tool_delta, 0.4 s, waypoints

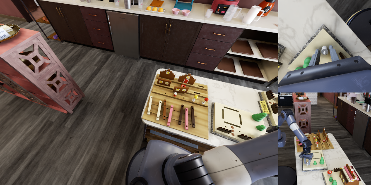R 729 696 147, 0 100 0, -78 0 -63, 33. Base. Camera 752, 0 82 57, 100 0 0

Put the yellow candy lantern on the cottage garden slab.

R457508453500500500509 B500500500
